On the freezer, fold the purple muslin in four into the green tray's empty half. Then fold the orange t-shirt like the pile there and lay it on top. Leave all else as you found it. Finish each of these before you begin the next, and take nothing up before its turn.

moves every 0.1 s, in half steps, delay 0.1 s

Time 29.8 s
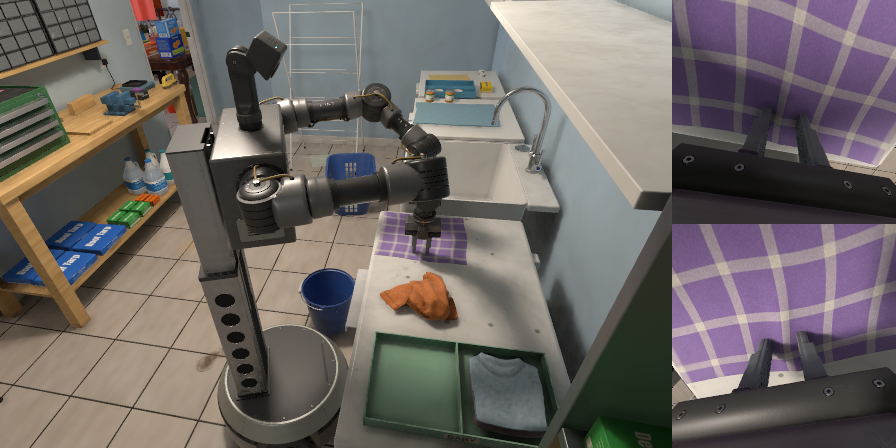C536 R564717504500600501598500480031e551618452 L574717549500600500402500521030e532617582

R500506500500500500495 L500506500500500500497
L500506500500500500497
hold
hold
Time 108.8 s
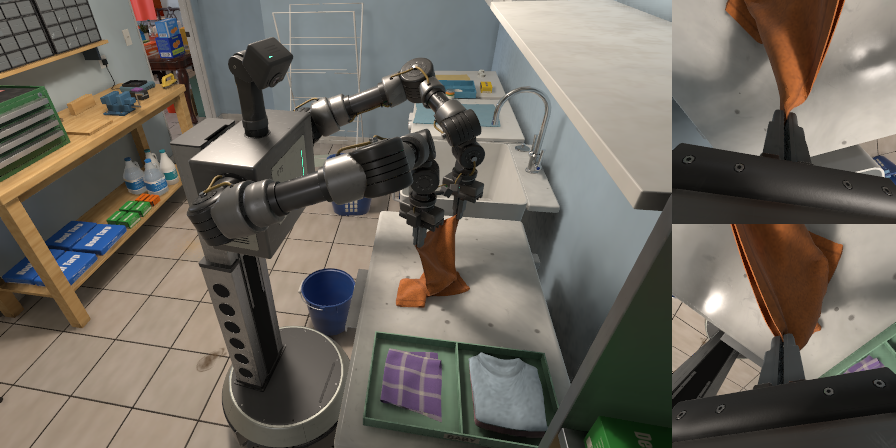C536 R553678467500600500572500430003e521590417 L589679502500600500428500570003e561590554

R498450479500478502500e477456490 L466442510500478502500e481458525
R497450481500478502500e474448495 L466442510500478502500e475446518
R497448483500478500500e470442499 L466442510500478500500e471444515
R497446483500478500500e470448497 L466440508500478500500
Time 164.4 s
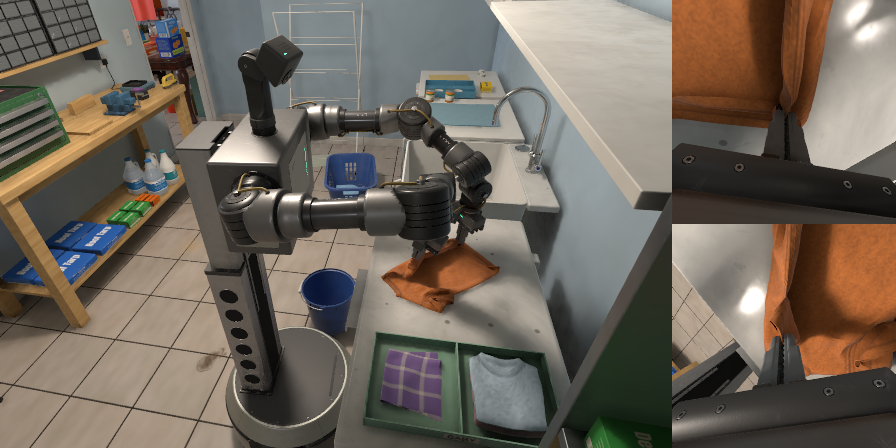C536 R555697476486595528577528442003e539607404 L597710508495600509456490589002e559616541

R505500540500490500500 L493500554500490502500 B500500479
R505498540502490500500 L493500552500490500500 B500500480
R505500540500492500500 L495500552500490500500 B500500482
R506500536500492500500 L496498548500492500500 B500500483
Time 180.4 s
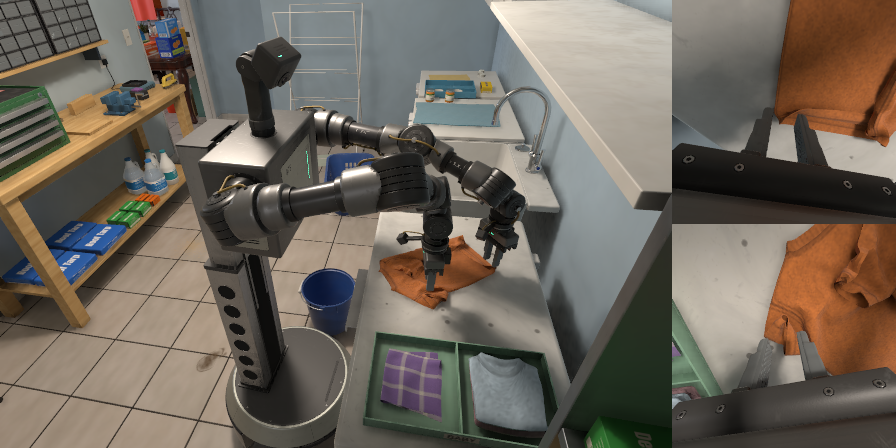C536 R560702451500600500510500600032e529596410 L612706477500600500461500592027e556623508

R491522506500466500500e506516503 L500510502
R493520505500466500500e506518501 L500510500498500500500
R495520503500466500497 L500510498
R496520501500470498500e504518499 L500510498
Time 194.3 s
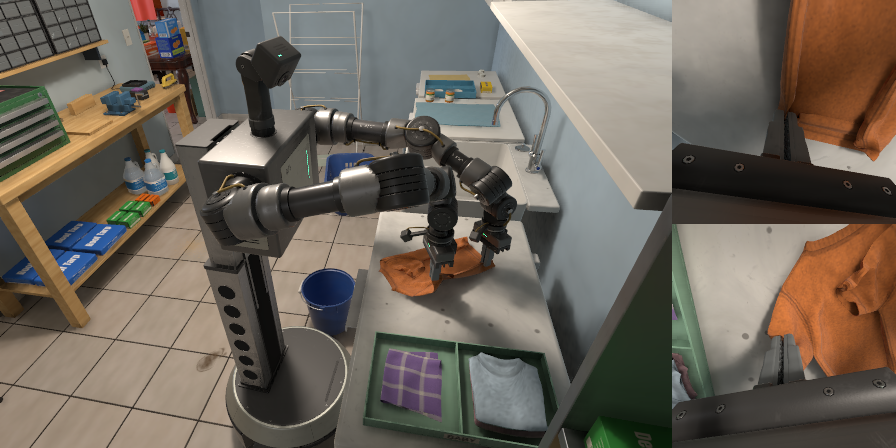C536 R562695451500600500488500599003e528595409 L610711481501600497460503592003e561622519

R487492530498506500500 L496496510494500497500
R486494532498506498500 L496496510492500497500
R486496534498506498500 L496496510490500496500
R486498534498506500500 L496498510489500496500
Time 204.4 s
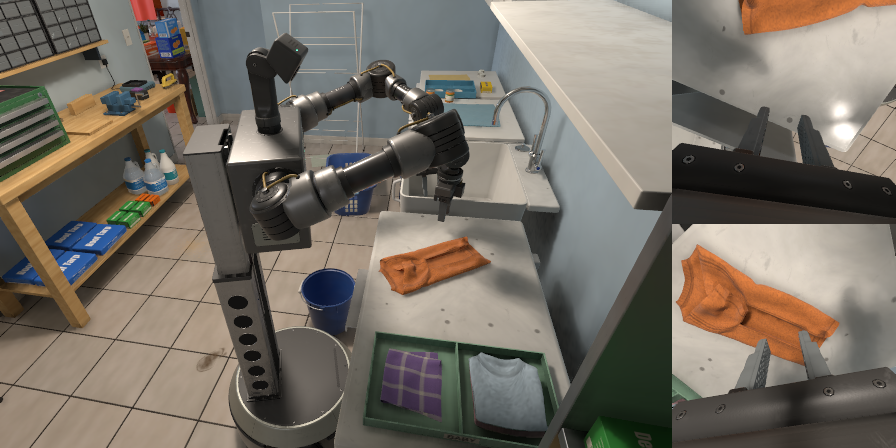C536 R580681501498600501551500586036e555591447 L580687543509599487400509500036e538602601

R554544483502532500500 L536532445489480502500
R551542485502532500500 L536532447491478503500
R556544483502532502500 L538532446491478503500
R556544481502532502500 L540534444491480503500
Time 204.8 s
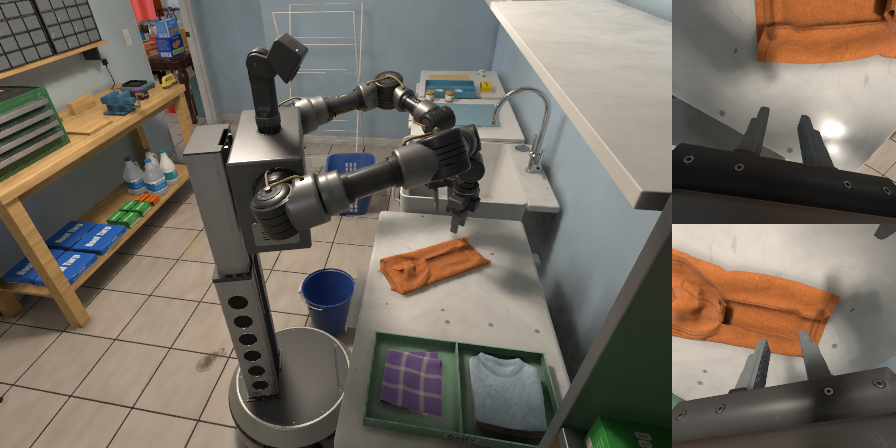C536 R591690497498600503569499572036e557600447 L588694532509598482401506485036e544609591

R556544481502534500500 L540534446491480503500
R556544483502534500500 L538534446491480503500
R555544485502534500500 L536532445491480503500
R556544483502532500500 L538534446491480503500
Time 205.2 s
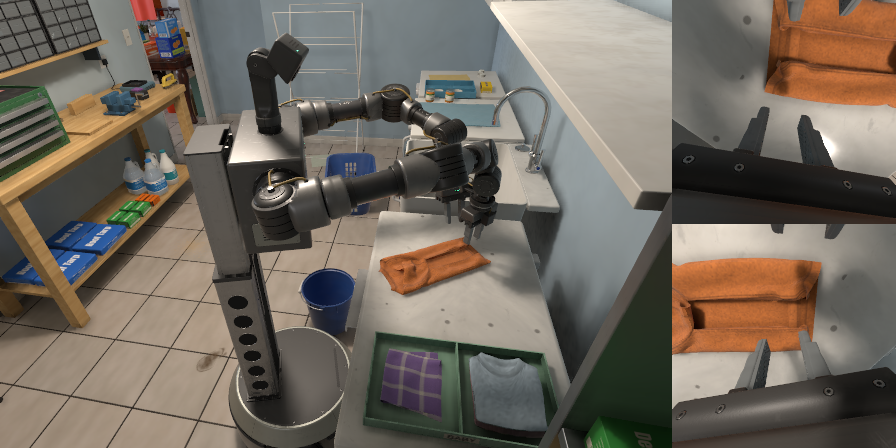C536 R602699494497600505584500554036e559610450 L596701521509597478404503471036e547617581

R551542485502530500500 L535530449491480503500
R534528490500520500500 L522520465
L511508486
hold
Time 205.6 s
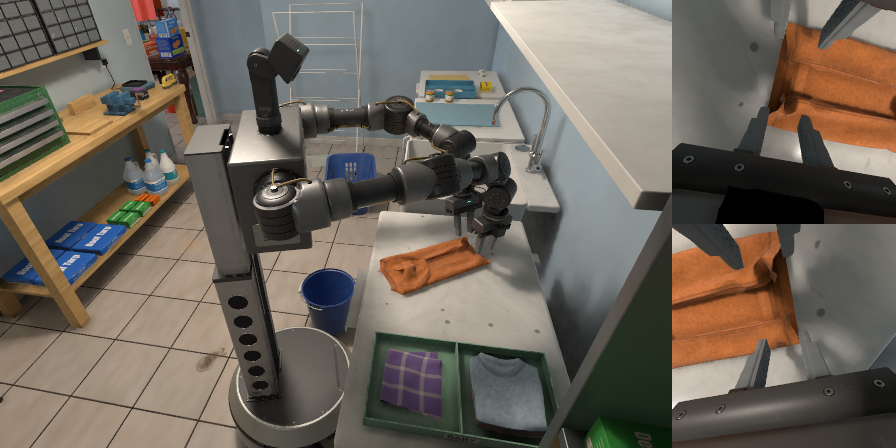C536 R611706491497600506592500539036e558620458 L602706512510596475408499461036e549623570

L498498502
hold
hold
hold
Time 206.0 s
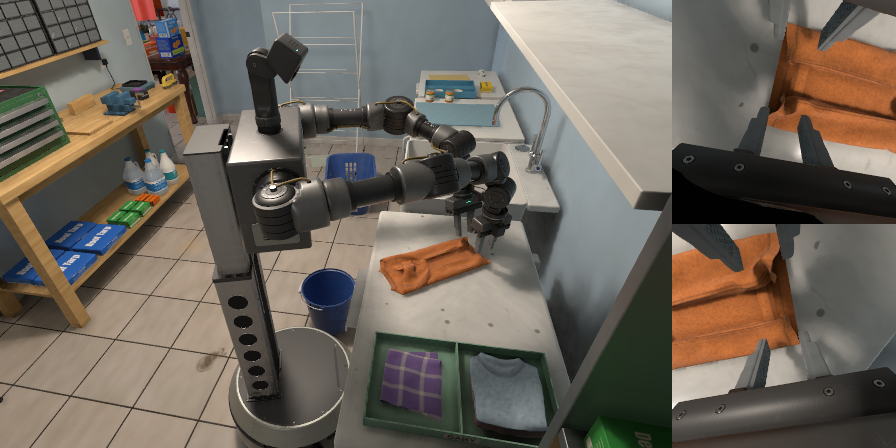C536 R610706491497600506592500539036e558621459 L601706513510596475408500461036e549623569

L502500502
L501500504
Le500490500
hold
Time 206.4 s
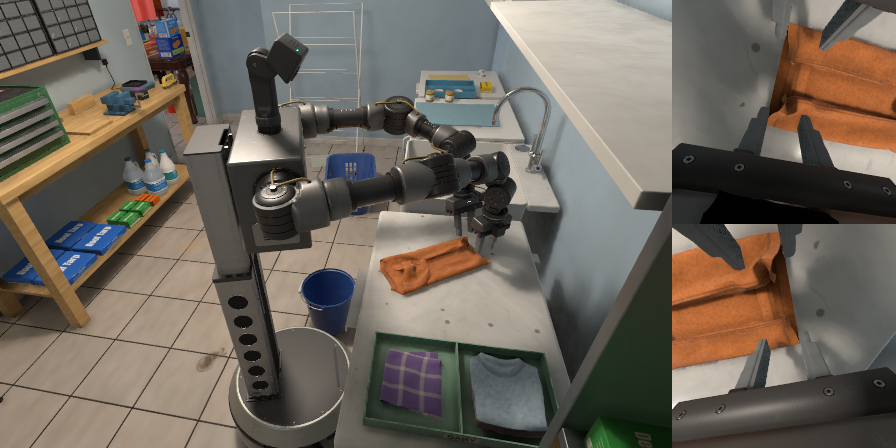C536 R610706491497600506592500539036e558620459 L602706513510596475408500462036e549623569

hold
hold
R502510500500500502500 L502508500498498502500
R502520500 L504516499497498506500
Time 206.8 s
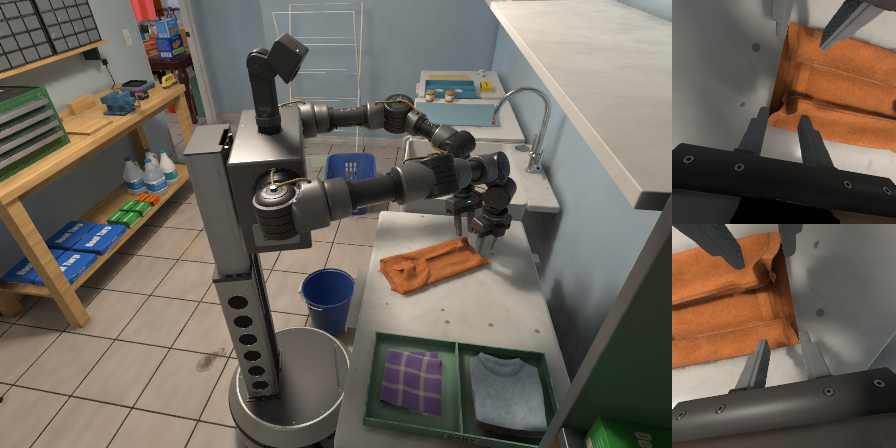C536 R611706491497600506592500539036e558620459 L602706513510596475408500462036e549622569

R504526503499500504500 L506524499497500508500
R504526501 L506524499497500508500
R504526501499500504500 L504524499497500508500
R502522500 L504520499497500508500
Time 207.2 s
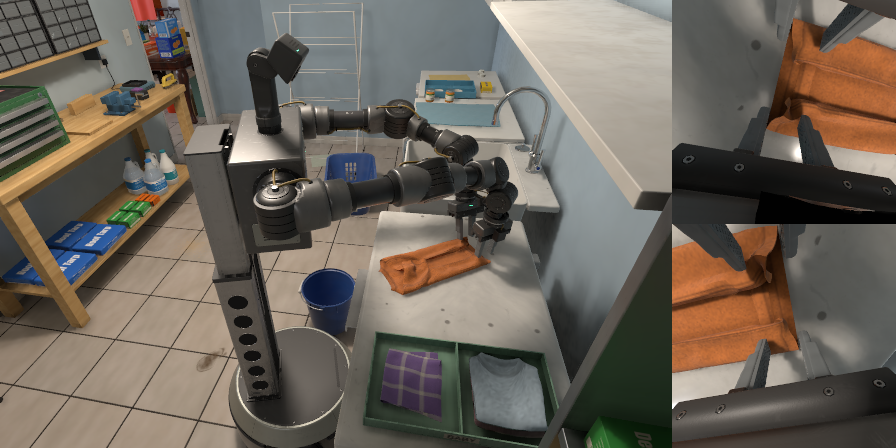C536 R611711491495600506592502539036e556626464 L603711513506596472408494461036e549625566

R502514502 L504512499
L502504500
hold
hold
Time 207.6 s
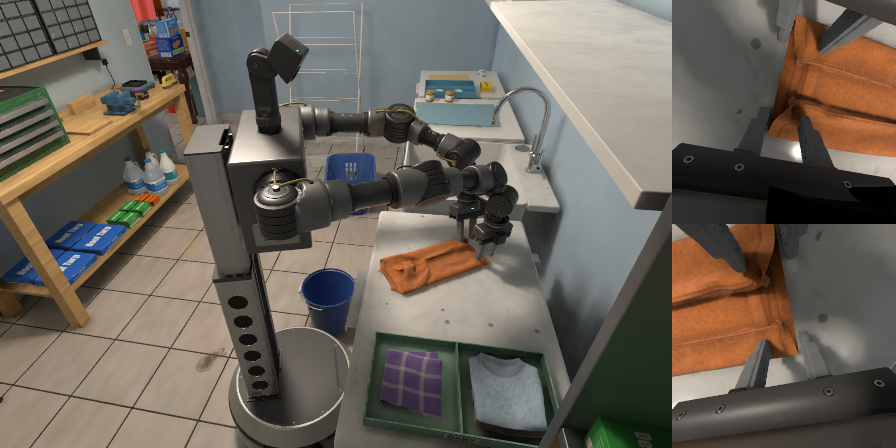C536 R612713492494600506592503539036e555630467 L604713513503596471408491461036e549628562

hold
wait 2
R498502500 L500502498
R498506500 L500506498
R498508500 L500508498
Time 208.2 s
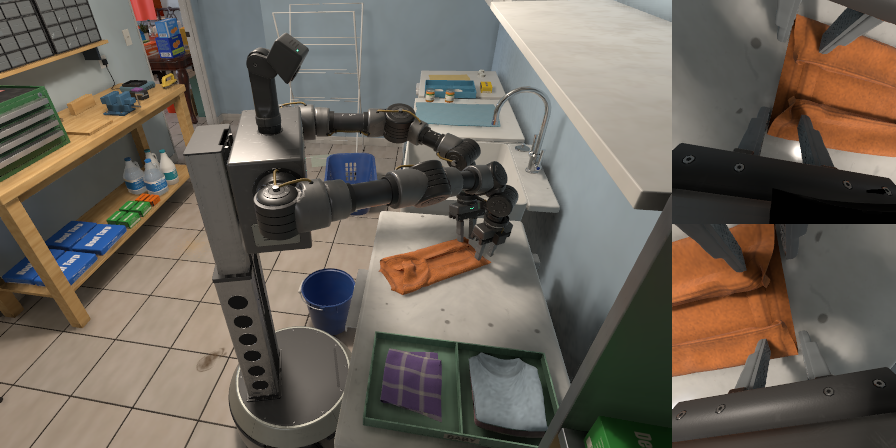C536 R612713492494600506592503539036e555630467 L604713513503596471408491461036e549628563

R500510500 L500508498
R500508502 L498506498
R500508502 L498506498
R500508502 L500506498
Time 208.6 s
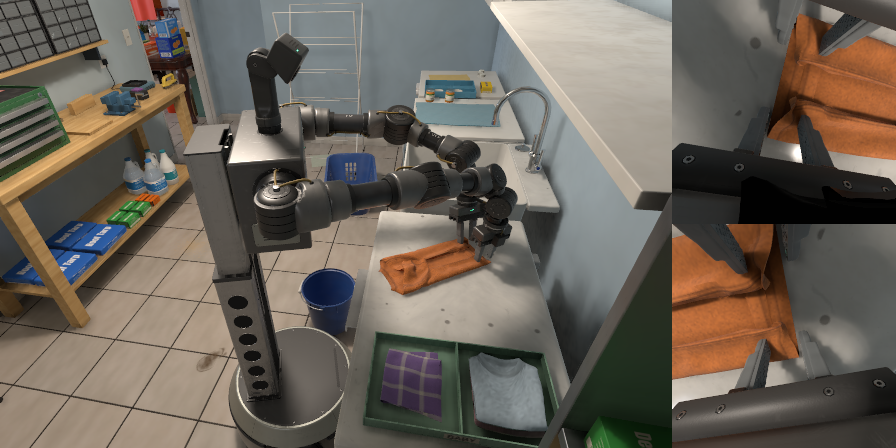C536 R612715492494600506592503539036e555631467 L604714512503596471408491461036e549629562

R498508500 L501508496
R498510500 L501508496
R500510498500500500495 L500506498500500500495
L500506498
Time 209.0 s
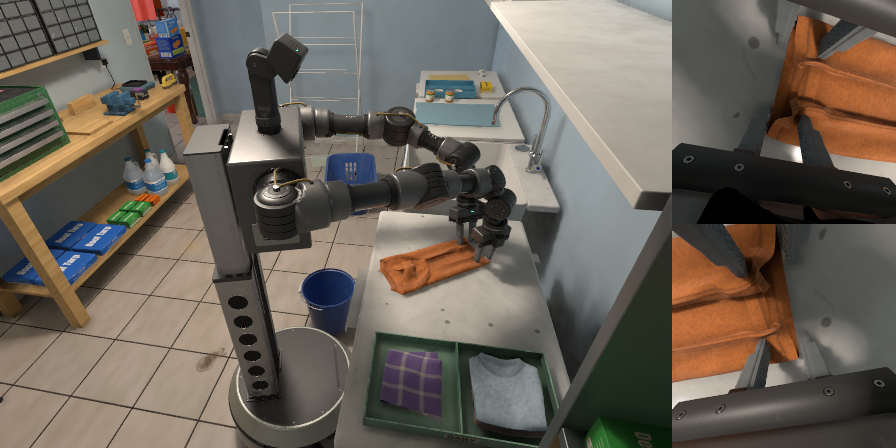C536 R611716492494600506592503539036e555632467 L604716512503596471408491461036e549630561

L500508498
hold
R502508500500500500493 L502506498500500500494
hold
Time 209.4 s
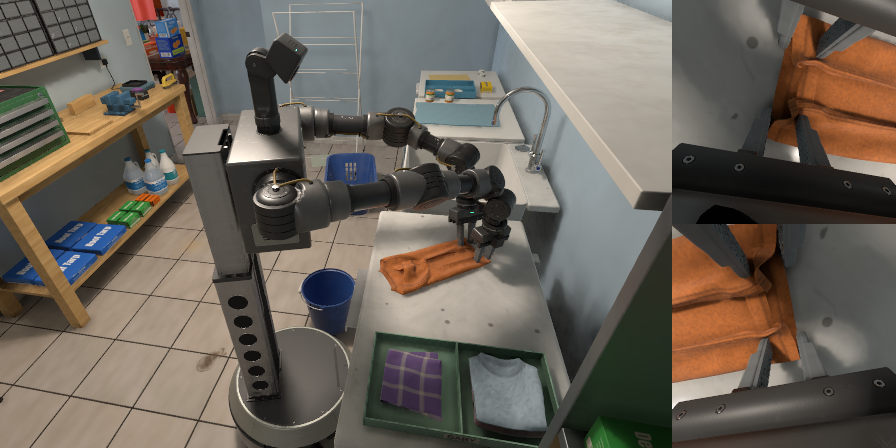C536 R611716492494600505592503539031e555633468 L603716512503596471408491461031e549630560

R502510502 L502508500
hold
R502508500500500500496 L502508500500498500495
hold
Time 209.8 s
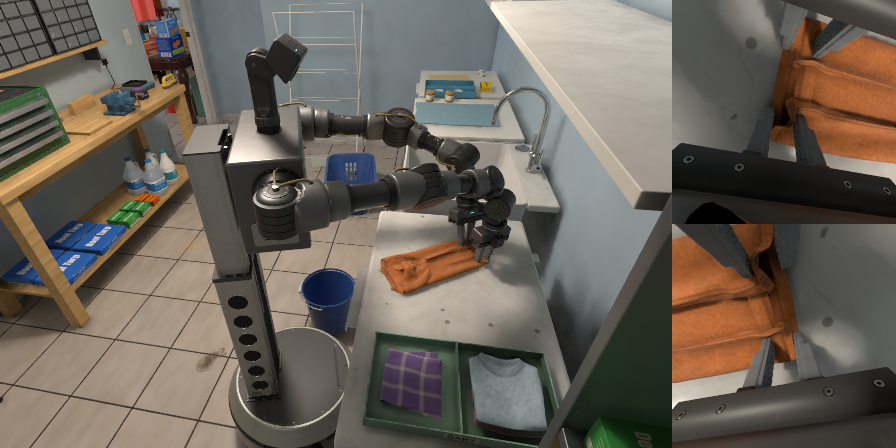C536 R611716492494600505592503539025e554633468 L603716511503596471408491461025e549630560

R504510501500500500495 L504508501502500500495
hold
R502510500502500500495 L504508501500500498495
hold
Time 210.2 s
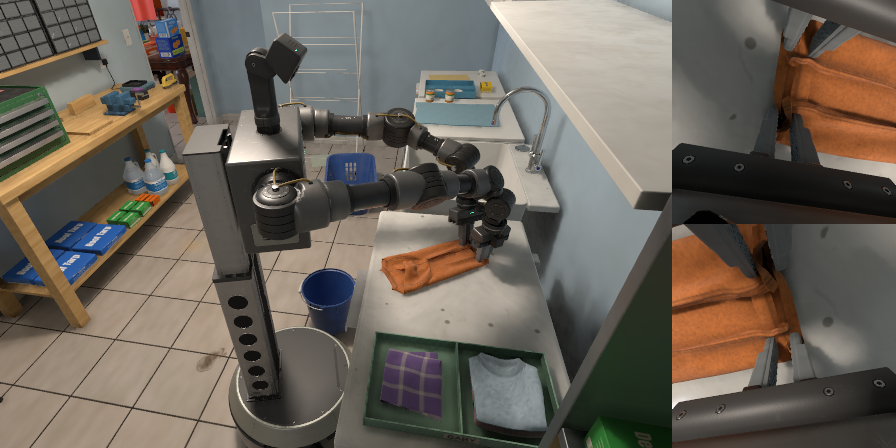C536 R611716492494600505592504539017e554633468 L603716511503596471408491461016e549630559

R504510501500500500494 L504508503500500500494
R504510503500498500494 L504510503502500500494
hold
R502510500
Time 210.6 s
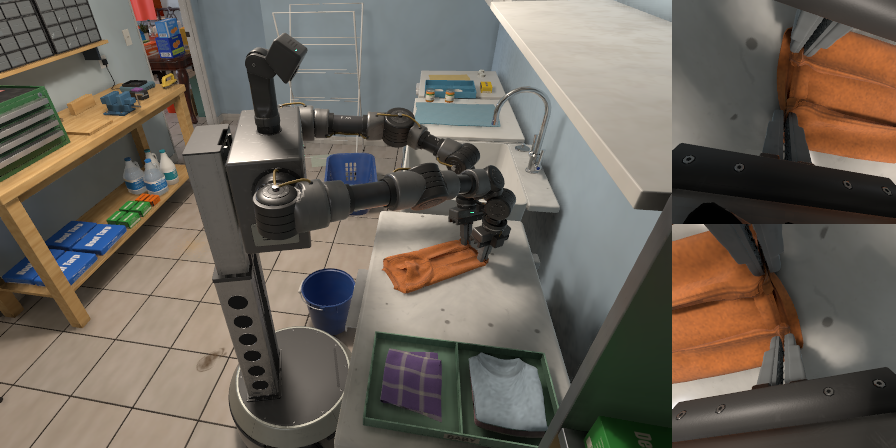C536 R611716492494600505592504539004e554633468 L603716511503596471408491461004e549630560

L502508502
R502508500
hold
R502510500 L502508500
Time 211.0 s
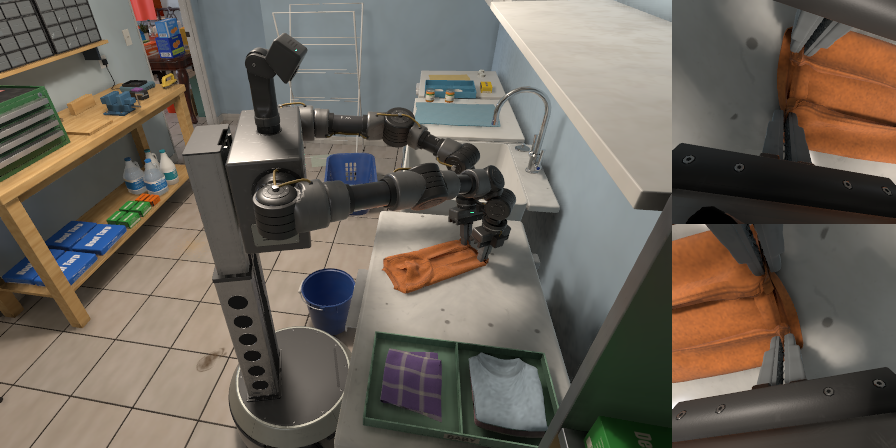C536 R611716492494600505592503539004e554633468 L603716511504596471408492461004e549630560

hold
hold
L502510500
hold
hold
L502508502
hold
L502510500
hold
hold
L502508500
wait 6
R502508500 L502510500
hold
R502510500 L502508500
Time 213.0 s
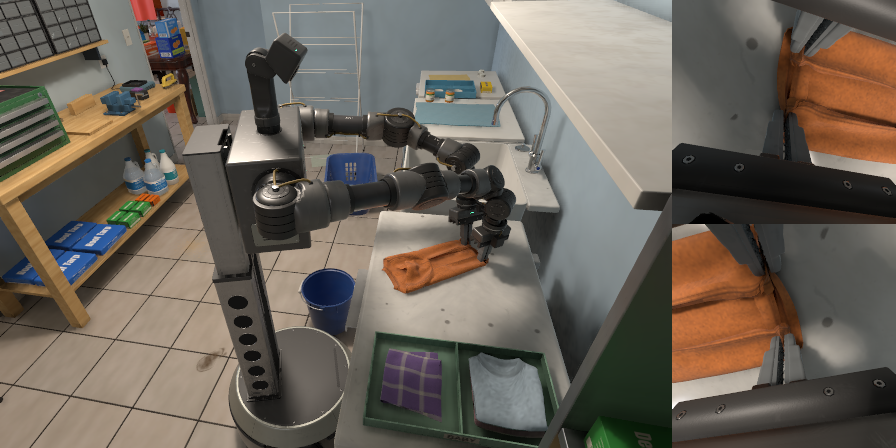C536 R611716492494600505592503539004e554633468 L604716511504596472408492461004e549630560

hold
hold
hold
hold
hold
L502510500
hold
L502508500
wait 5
L502510500
hold
L502508500
R502512500
hold
R502510500
L502510500
hold
hold
hold
L502508502
hold
hold
hold
R496496497 L496496497500500498500
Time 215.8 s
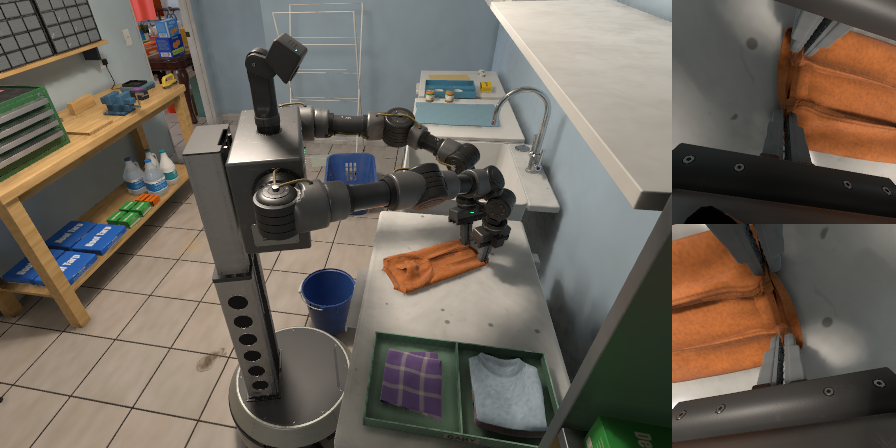C536 R611716492494600505592503539004e554633468 L603716511504596471408492461004e549630560

R490482496 L489482496
R487472494500502500500 L485472493503500496500
R485464493 L483466493503500494500
R481462493 L479464492503500494500
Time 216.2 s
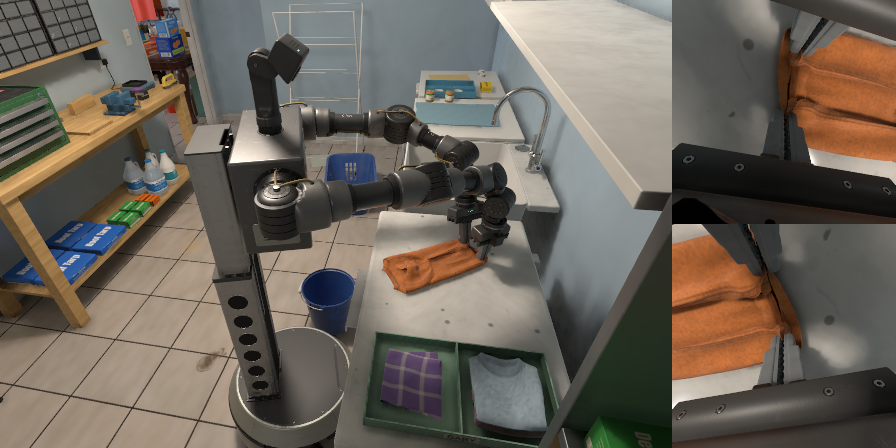C536 R610714491494600505592504539003e556628464 L602713511505596472408493461003e549628564

R481464493 L479466492501500496500
R481468493500500498500 L481468493501500496500
R481468493503500496500 L481468493501500496500
R479466492503500496500 L479468492503500496500
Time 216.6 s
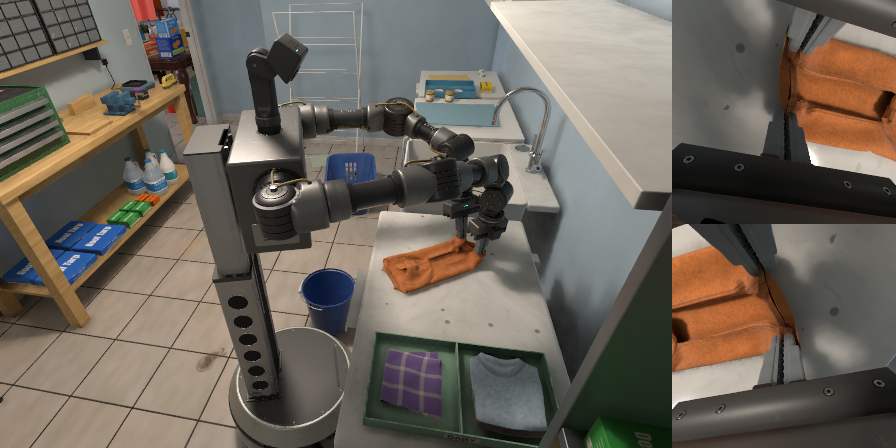C536 R607707490495600505592503538003e559621454 L598707509508596473408497461003e549624569

R477466490503500496500 L477468490503500496500
R475468492503500496500 L477470490503500496500
R477470492503500496500e502472454 L477470494503500496500
R477474492501500496500e499468459 L475472492501500496500
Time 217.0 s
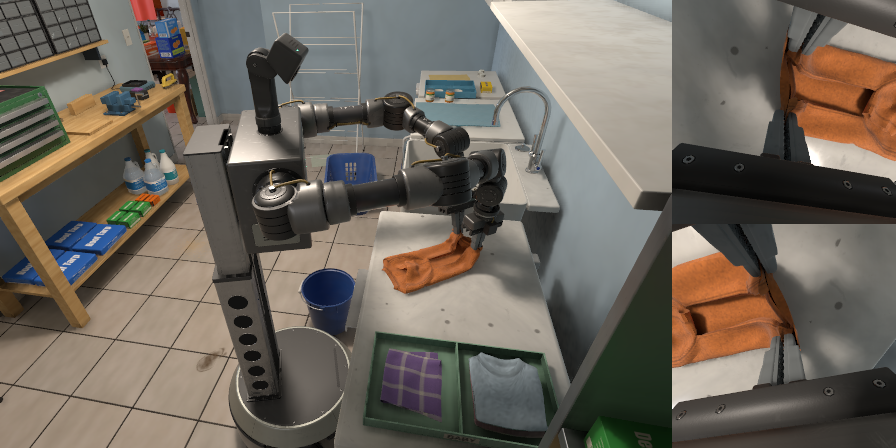C536 R602700488498600507592499538003e561615442 L594700507511596475408500460003e549620572

R475476490501500496500e497466459 L475476492501500496500
R471478489503500496500 L473478489501502496500
R471478489503500496500 L471478489503502496500
R470480487503500496500 L470478489503500496500
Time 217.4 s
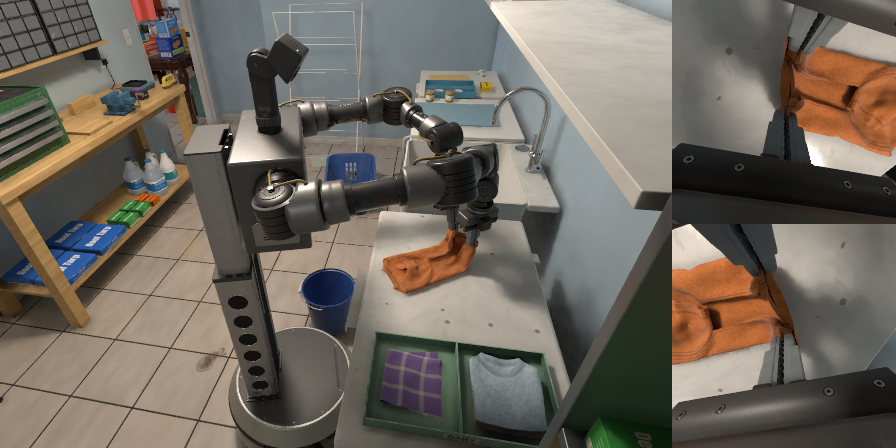C536 R598696487501600508592496538003e560608434 L590696506514596476408503460003e548617574

R470478489501500496500 L470480489503500496500
R468480488501500496500 L470480489503500496500e498480500
R467480490503500496500 L468480488501500496500e498480500
R466484486503500496500 L466482486501500494500e498484498
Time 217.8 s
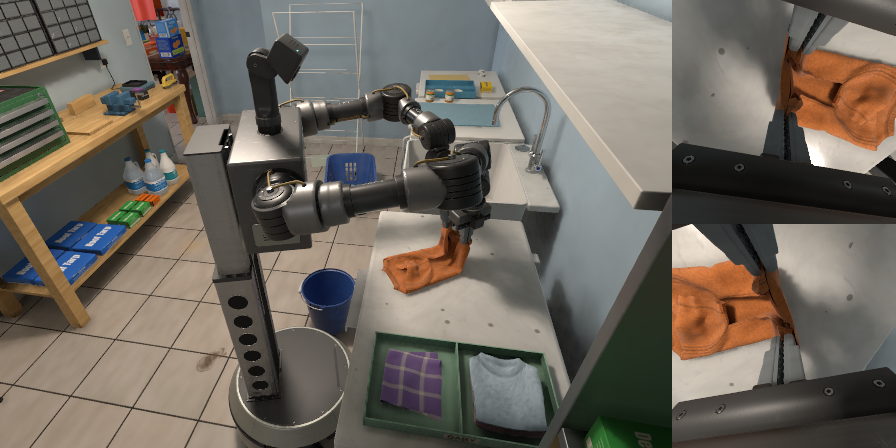C536 R591691484504599509592493538003e560605426 L583691504517596477408507461003e548613574

R466486486503498496500 L466486486e499488496
R466490486501498496500 L466490486503500496500
R466492488501500496500 L466494488503500496500
R466496488503500496500 L466498488503500496500
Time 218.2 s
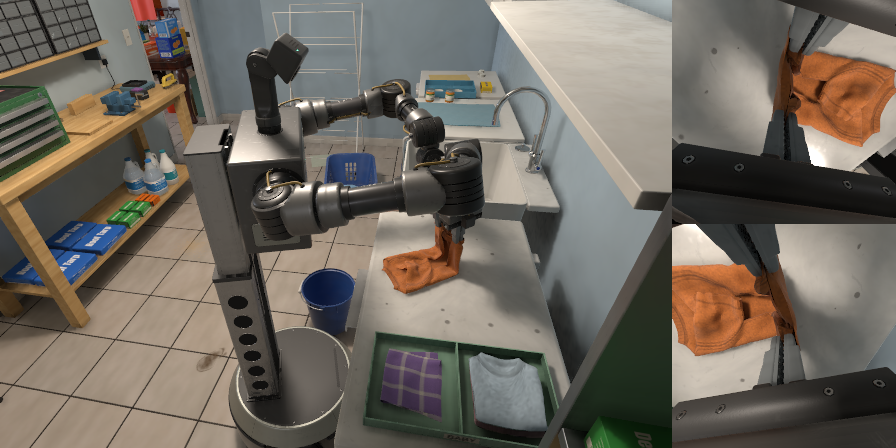C536 R585688482507599511592490539003e558604419 L577688501519596478408510461003e548610574

R466500488503500496500 L466500486503500496500
R466502488503500496500 L464502486503500496500
R464504486501500496500 L464504486501500496500
R464506486501500496500 L464504486501500496500e499484482
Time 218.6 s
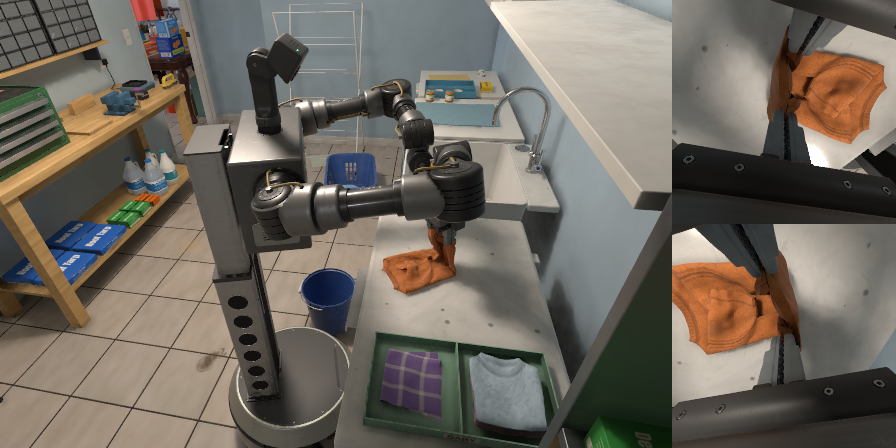C536 R578688479510599512591486539003e557604414 L570688499522595480409513461003e548610571

R464506488 L464506486501500496500e497472473
R464508488503500496500 L464506488503502496500e497474473
R464508486 L464508488503500496500
R466508486503500496500 L466508486503500496500
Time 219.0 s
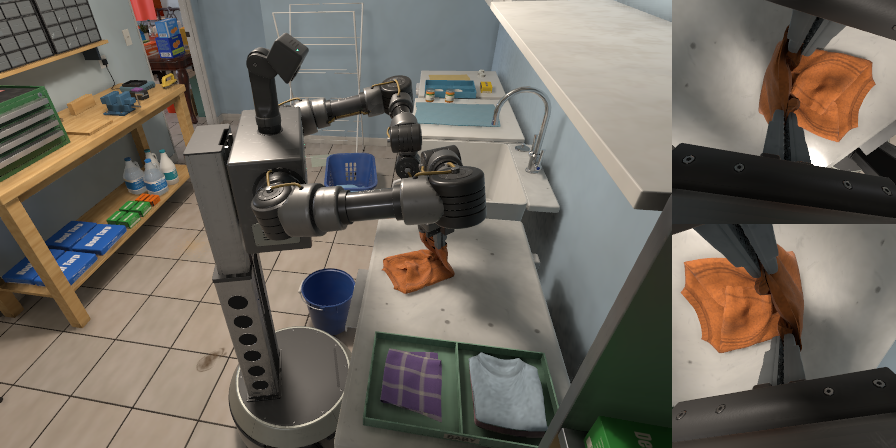C536 R570689476512598513591483538003e556604409 L562689496525595481409516461003e548606567

R468510488 L468510486501500496500
R467512490501500496500 L468512488501500496500
R470514489501500496500 L468516488501500496500e498490467
R470518489503500496500 L470518489503500496500e495478460
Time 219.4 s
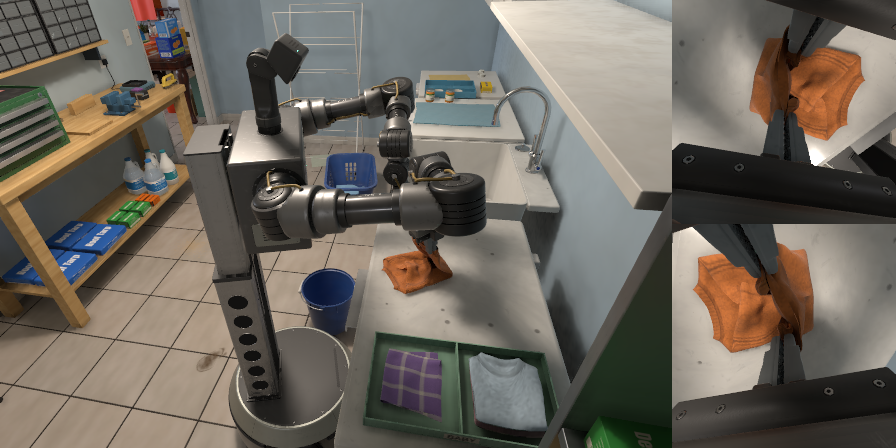C536 R564691474515598514590481538003e556606406 L556691493528594482410519461003e548606562

R470522487503500496500 L470520487503500496500e495486459
R470524487503500494500 L470524487503500496500
R471526489 L471526491503500494500
R473528491501500496500e503516505 L473526491
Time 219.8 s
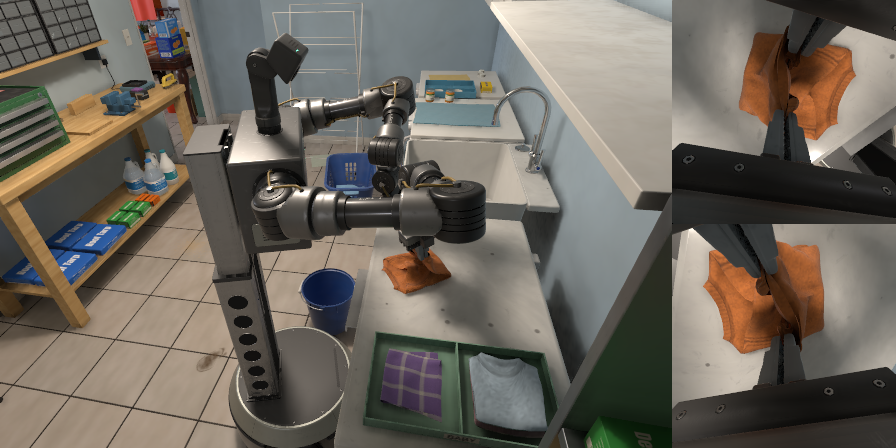C536 R558695471518597516590477538003e556609404 L550695490530594483410522462003e547604554

R475528492501500496500e503516505 L475526492501500496500
R477526492501500496500 L477528492501500496500
R479528492 L479530492
R481530493500500498500 L481530491
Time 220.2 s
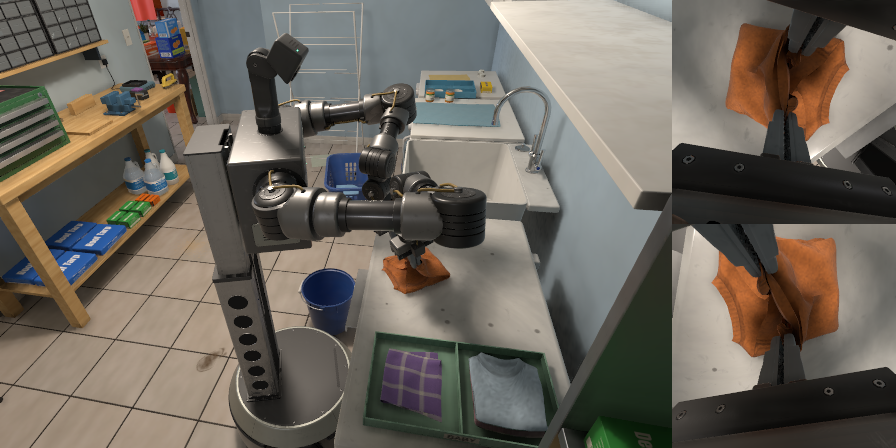C536 R553701469521596516589474537003e556612405 L545700489533593484411525462003e547608547

R481534493 L481534493502500498500
R483534495500500498500 L483534493
R485532495 L483532493
R489522496 L490520496
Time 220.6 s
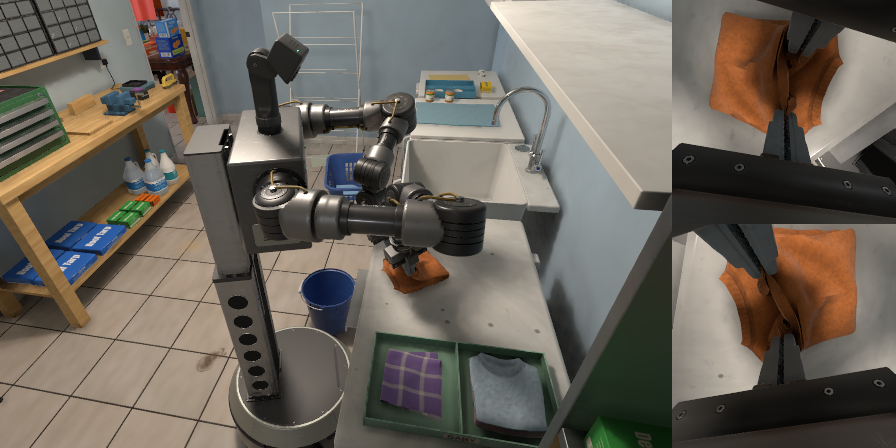C536 R549707468522596517589473537003e557618405 L541707487534593485411527462003e546613541

L494508499
hold
hold
hold
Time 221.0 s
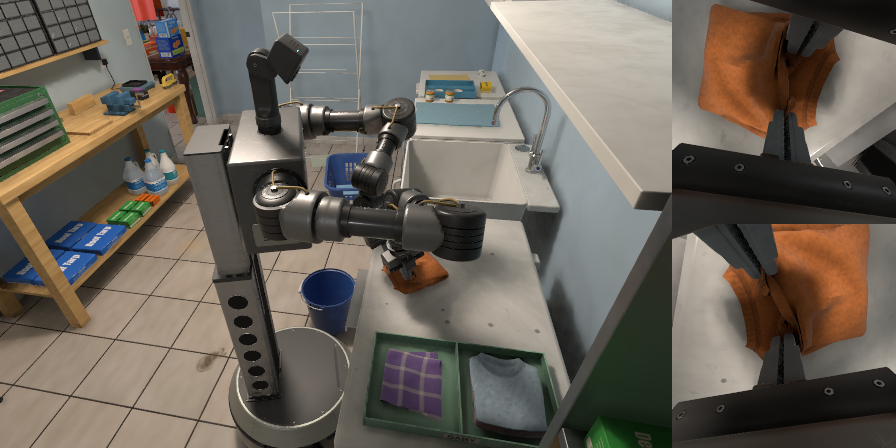C536 R548710468522596517589473537003e557621406 L540710487535593485411527462003e546615540

hold
hold
hold
hold
R500500500
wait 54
R498500500
R492504497 L494504499
R487508494 L487510496
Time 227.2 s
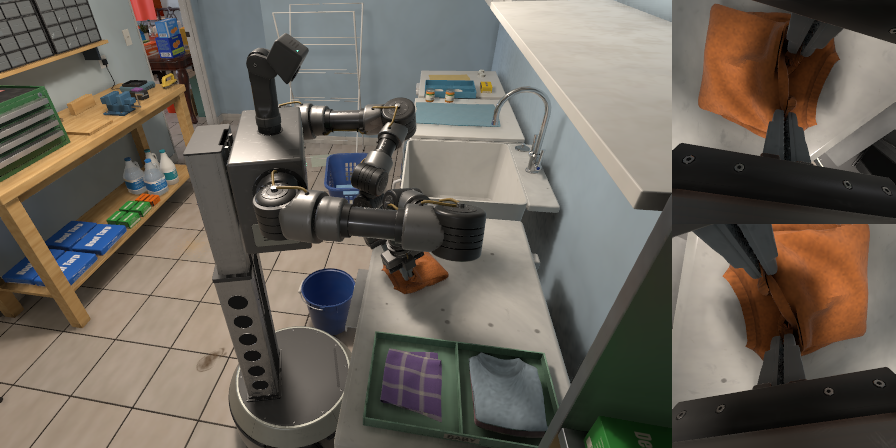C536 R548710467522596517589473537003e557621406 L540710487535593485411527462003e546615540

R485508493 L483512495
R487506494502498502500 L485508495498502500500
R490506496 L489506496
R494504499500500502506 L494504497500500502506
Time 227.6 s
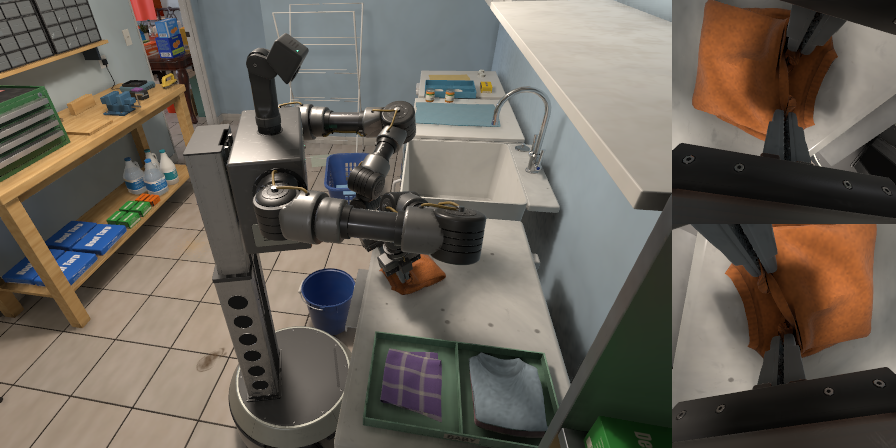C536 R545711466521596517589474538003e557623405 L537712486535592484411527463003e546617537

R496502499 L498502500500500502500
R498502500500500500511 L498502500500500502511
R498502500500500502500
R498500500500500502505 L498502500500500502505
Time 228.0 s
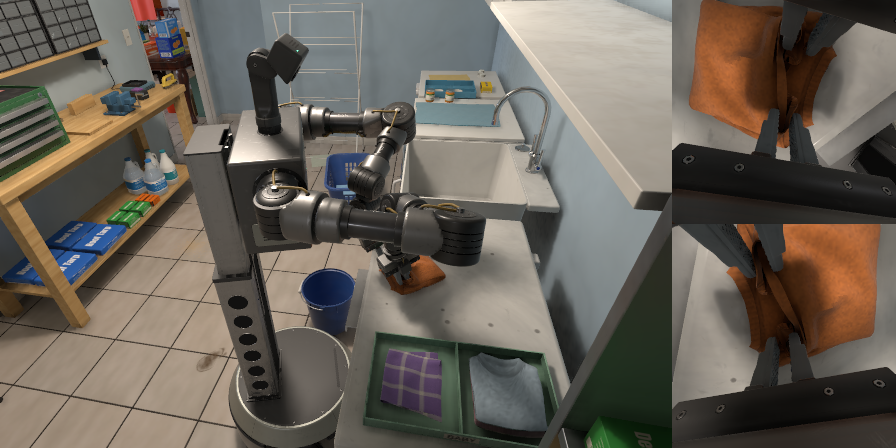C536 R544712466521596517589474538014e557623405 L536712486534593484411526462014e546618538

R498500500 L498500500
R498500500500500502500 L498500500500500502500
R494502499497500504500 L494500499497500504500
R490502496497500508500 L490502496497500508500
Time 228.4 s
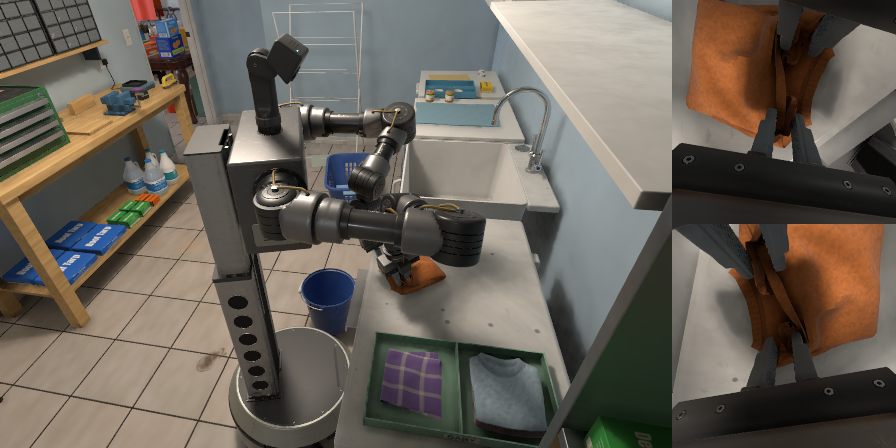C536 R544712466519597517589476538019e557623404 L536712485532593484411524462019e546618538

R485502493496500510500 L483502493496500510500
R479502490496500511503 L479502490496500511503
R475502490494500511500 L475502490494500511500e503506507
R475502490494500509500 L475502490494500511500e503506507
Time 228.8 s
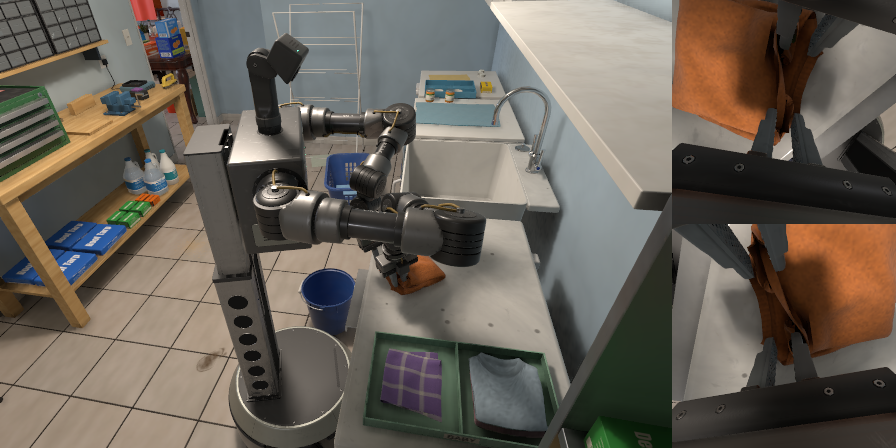C536 R541713464513598514591483538019e557623404 L532713484526595481409517462019e547620540

R479498492494500511500 L479500492494500511500e503502509
R481494493496500513503 L483492493494500513503e505502519
R487474496495500515500 L487474494493500515500
R489456496493500515500 L489456496495500517500
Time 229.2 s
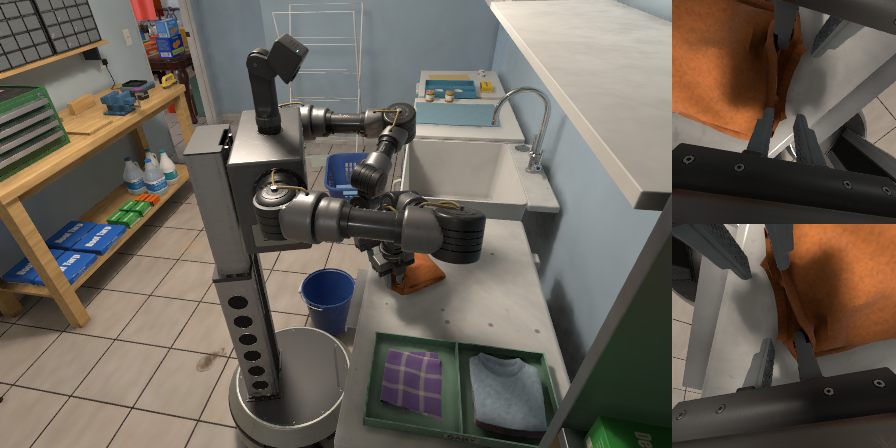C536 R537712463505599511592491539025e557622405 L529712482518596477408508461025e547620542

R494450497494500513500e495442503 L492450501498500514500
R498454500495500507500e495450503 L497454506503500509500
R506458501e493456503 L500458510507500505500
R512460502496500499500 L505460515509500506500
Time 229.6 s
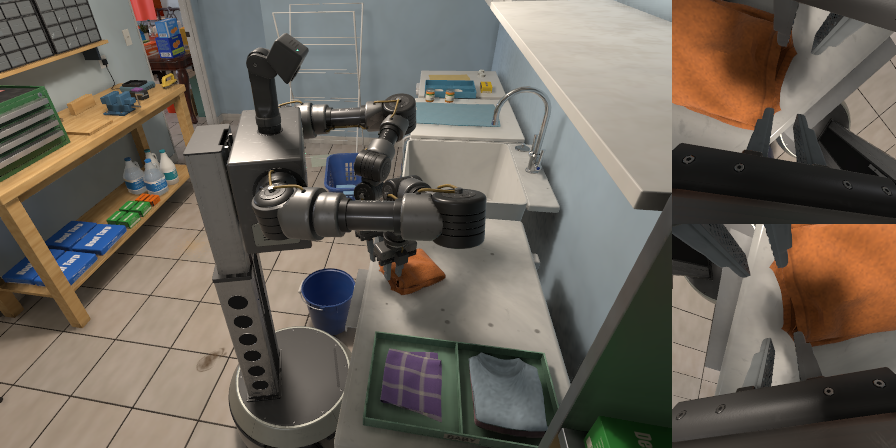C536 R536704462498600507592499539025e557612405 L527704482511597476408501461025e548615548

R518460503 L510462522510500504500
R521462506498500500503 L513464531510500504503
R527464509498500500500 L516462537510500504500
R533464510 L517464542510500504500
